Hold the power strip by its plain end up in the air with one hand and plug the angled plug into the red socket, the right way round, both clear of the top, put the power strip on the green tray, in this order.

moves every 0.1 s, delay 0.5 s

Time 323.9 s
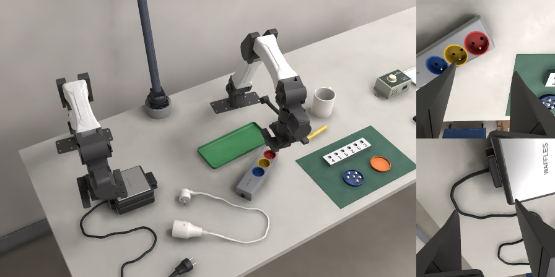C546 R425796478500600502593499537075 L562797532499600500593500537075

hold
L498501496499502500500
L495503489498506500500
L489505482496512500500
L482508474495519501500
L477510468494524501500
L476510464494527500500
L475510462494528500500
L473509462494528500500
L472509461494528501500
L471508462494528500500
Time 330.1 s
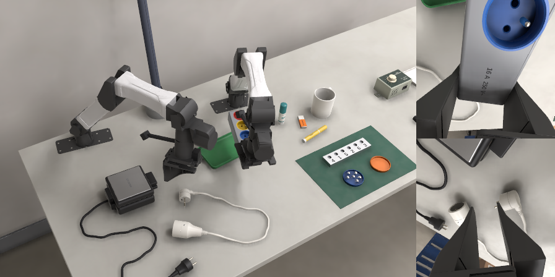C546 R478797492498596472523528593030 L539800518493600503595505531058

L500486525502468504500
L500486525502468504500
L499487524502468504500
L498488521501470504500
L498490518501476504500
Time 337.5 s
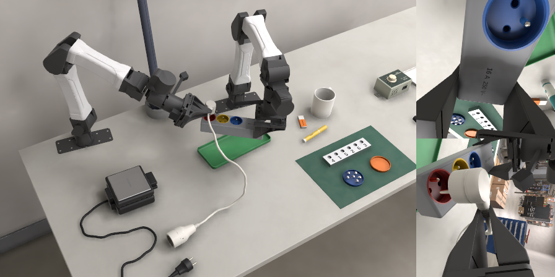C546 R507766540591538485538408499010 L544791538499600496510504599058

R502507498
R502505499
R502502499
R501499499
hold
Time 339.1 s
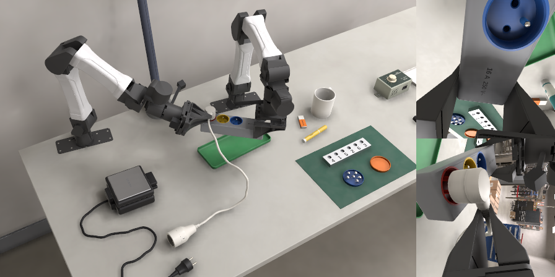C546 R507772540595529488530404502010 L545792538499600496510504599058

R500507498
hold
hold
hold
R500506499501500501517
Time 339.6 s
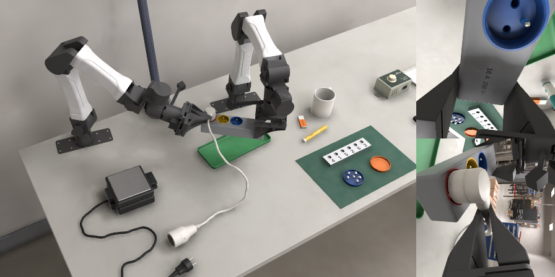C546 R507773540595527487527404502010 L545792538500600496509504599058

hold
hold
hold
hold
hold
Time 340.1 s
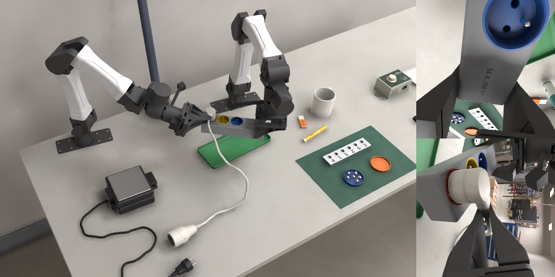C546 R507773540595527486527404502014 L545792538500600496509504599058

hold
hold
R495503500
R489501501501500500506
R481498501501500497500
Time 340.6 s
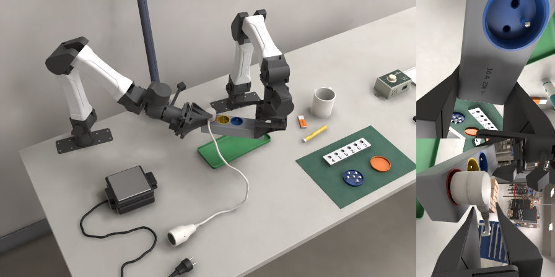C546 R507774540595527486527404502027 L545792538500600496509504599058

R474495501501500493519
R473497500500500489500
R473508500500500488519 L494495500
R480521499500500488500
R488527500500500488505
R496527502499499487500
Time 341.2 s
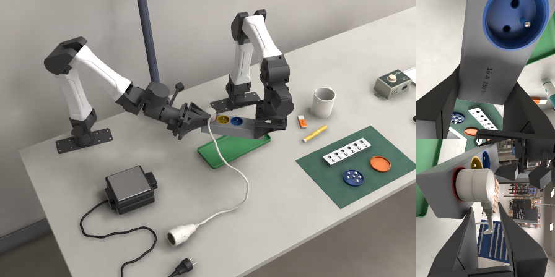C546 R505774540595527486527404502033 L545792538500600496509504599058

R500524505499498488500
R506514503499499490500
R511506501500500492500
R512504502
R512505504501500500500
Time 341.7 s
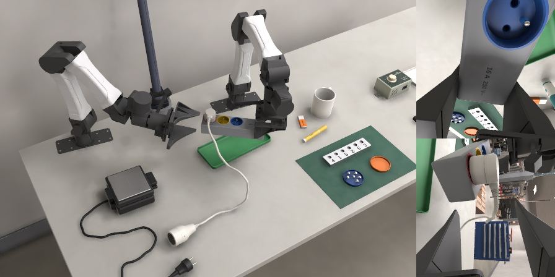C546 R496778539598510485511401503075 L545792538500600496509504600058

R509502503
hold
hold
hold
hold
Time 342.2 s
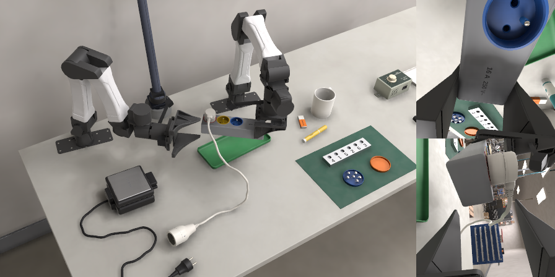C546 R498784540599496486497400504075 L545792538500600496509504600058

R504498501500500498500
R504494503500500497500
R504488504500500496500
R504485503
R503483502500500497500
R502484501
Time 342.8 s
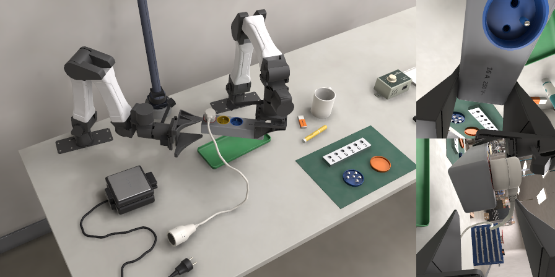C546 R500784541599497486497400504075 L545792538500600496509504600058

R501487500
hold
hold
R506494500500500499500
R509499499500500500500
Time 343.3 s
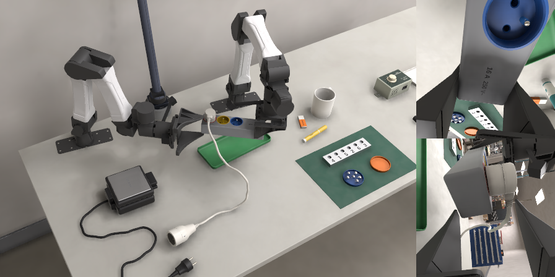C546 R501782542599495486495400504075 L545792538500600496509504600058

R514499498
R516499498
R516499498
R513500498
hold
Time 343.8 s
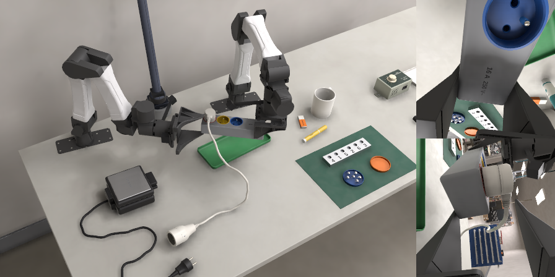C546 R501781542599495486496400504075 L545792538500600496509504600058

R506500499500501500493
R504502500
R504503500501501500490
R504504500
R503504499
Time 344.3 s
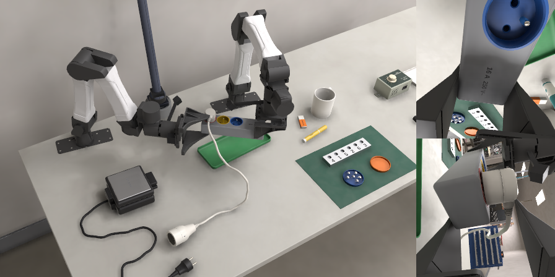C546 R506781541599495487496400504075 L545792538500600496509504600058

R503504499
hold
hold
hold
hold
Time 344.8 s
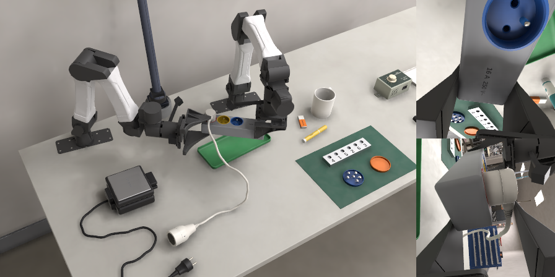C546 R507782541599495487495400505069 L545792538500600496509504600058

hold
R502499499501501500510
R502495499
R502494500
R501492501501500499500
R501491506500500498500
R502493510499500499500
R503496514
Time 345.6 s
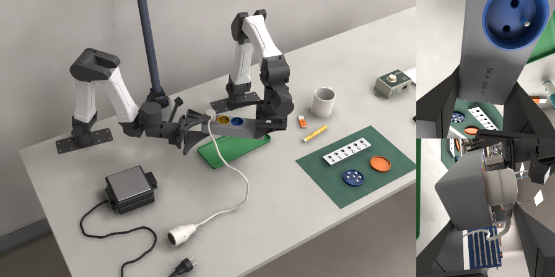C546 R507782541599494487495400505075 L545792538501600496509504600058

R503498516
R503498515
R502498513499500500490
R501500509
R500501506500500499460
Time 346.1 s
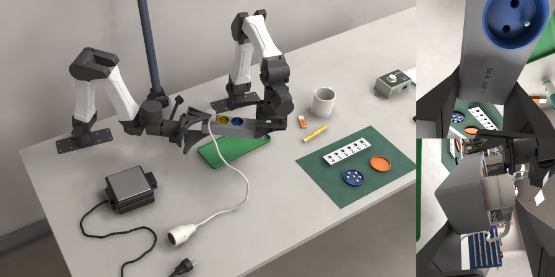C546 R507781543599495487495400505075 L545792538501600496509504600058

R500502504500499499460
R502503503500499498460
R502503503500499499460
R501502503501499499460
hold
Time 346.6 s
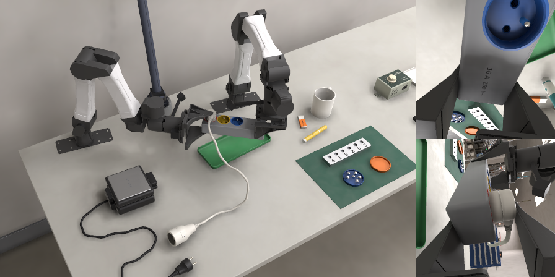C546 R508782547599496486497400506063 L545792539500600497510503599058

hold
hold
hold
hold
hold
hold
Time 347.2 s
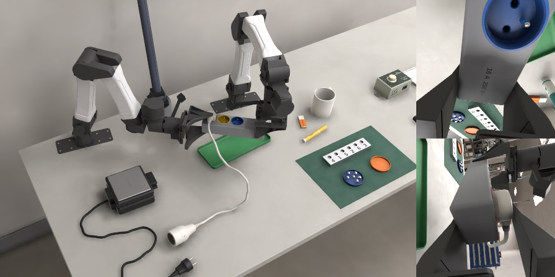C546 R508783548599495486495400506061 L545792539501600497510503599058

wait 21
R501501503501500500510
R501501503501500500505
hold
hold
R498500501500499500509
R494498501500500499500
R487497503
R479497503500499498500
R472496504500499498500
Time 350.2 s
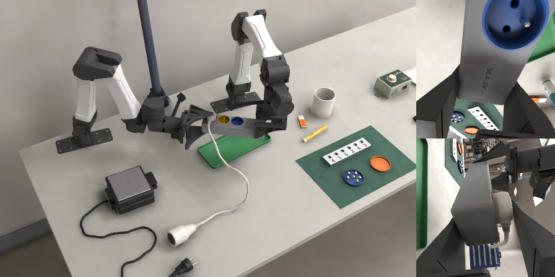C546 R508783548599495486495400506066 L545792539501600497510503599058

R466496506501499499500
R461495504501500501500 L493495499497499503500
R458491502 L494498502497496503500
R460490500 L495501507497492503500
R467493499 L495504513498487503500
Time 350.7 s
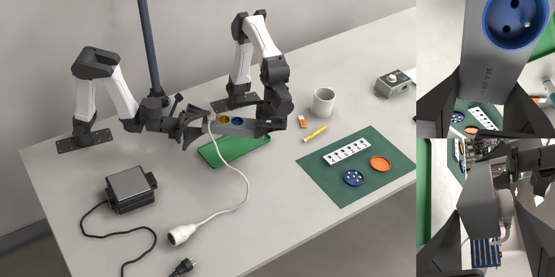C546 R505783548599495486496400506075 L545792539501600497510503599058

R477497499 L496506518498483503500
R486501500 L496508522499479503500
L496510523499478503500
L496511523499477503500
L497513523498477502500
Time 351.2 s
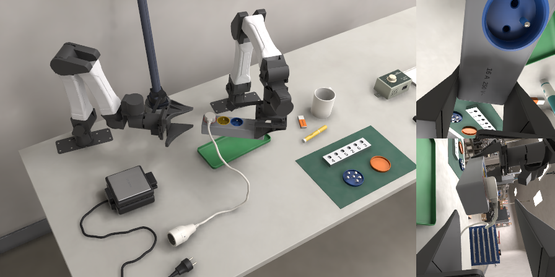C546 R490780550599495486495400506075 L546793539501600496505504600058

L497517523498477502500
L498521522498477502500
L498524520498478502500
L498523517498480502500
L497518512498484502500
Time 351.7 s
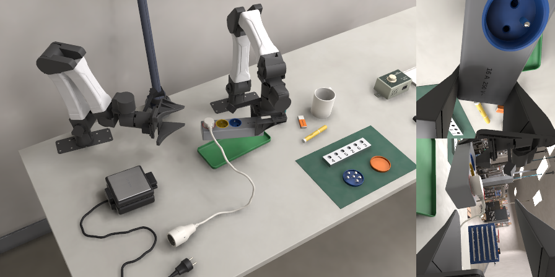C546 R485779550599495486496400506075 L545798548501600498477502597058

L498511507497489502500
L498505501
hold
hold
hold
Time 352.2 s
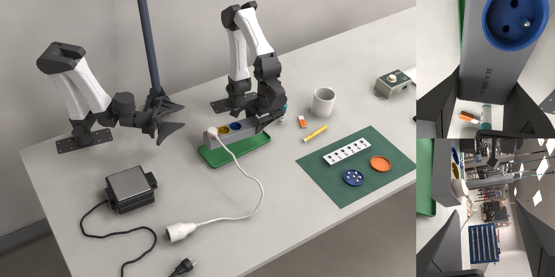C546 R485779550599495486496400506075 L545808559501600499448501586058

hold
L498502497498497502500
L498508498499497503500
L499512497499497503500
L500514495499497503500
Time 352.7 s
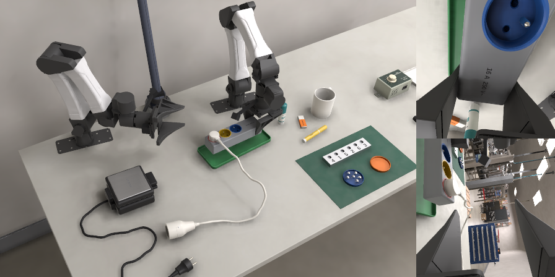C546 R485779550599495486496400506075 L545812562501600500441500581058

L499513494
L499513494498497503500
L498512495
L497511496
L497508496
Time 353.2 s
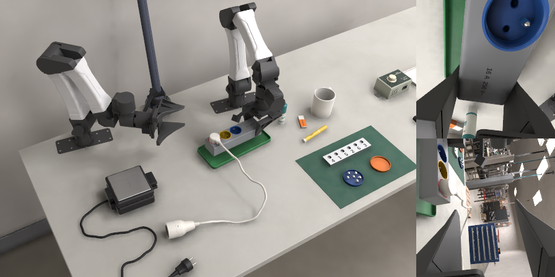C546 R485779550599495486496400506075 L545815562500600501440499580058

L497507496
hold
hold
L497507496498499502517
hold
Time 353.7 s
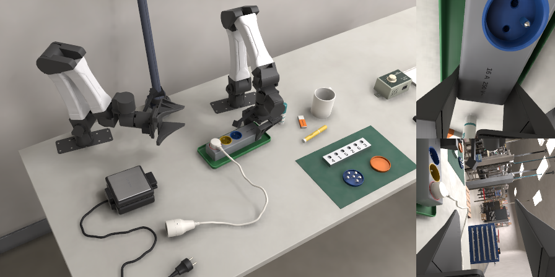C546 R485779549599495486496400506075 L545820562499600502439498579058

hold
hold
L498502498
L499494498499498501500
L499483498
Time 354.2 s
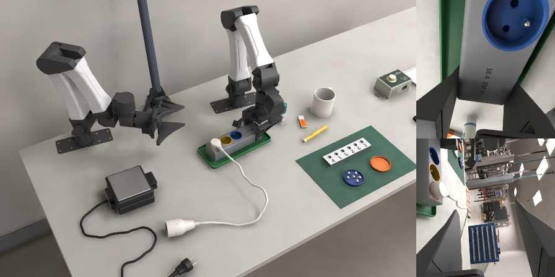C546 R485779549599495486496400506075 L545820562499600502439498579069

L498470498498499500500
L500459496
L500452497498499499500
L499451499
L499458500500500500500
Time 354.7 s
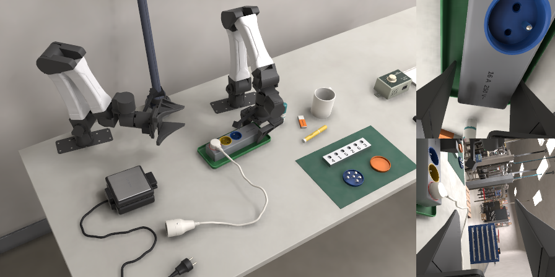C546 R485779549599495486496400506075 L545821562498600501438498579075

L499467500501500500500
L500479500
hold
hold
hold
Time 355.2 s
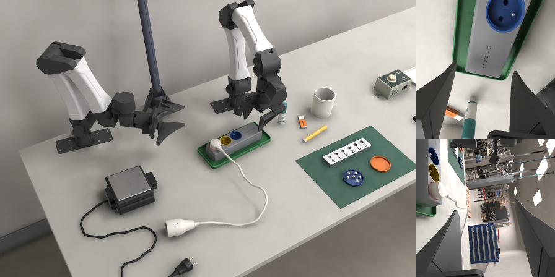C546 R485779549599495486496400506075 L545804561499600500438499578075

hold
hold
hold
hold
hold
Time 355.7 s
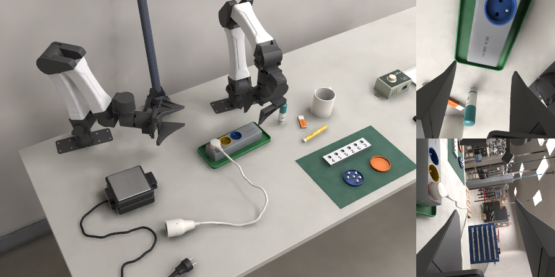C546 R485779549599495486496400506075 L544798562499600501438498578075

hold
hold
hold
hold
hold
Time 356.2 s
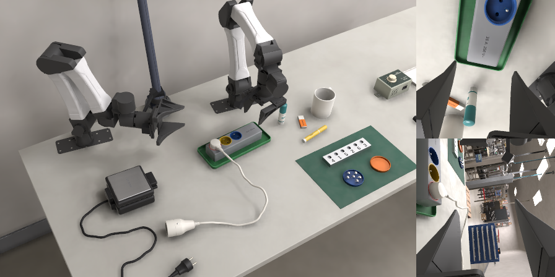C546 R485779549599495486496400506075 L544798562499600501438498578075

hold
hold
hold
hold
hold
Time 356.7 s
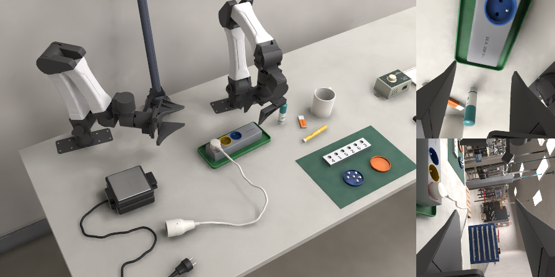C546 R485779549599495486496400506075 L544798562499600501438498578075

done
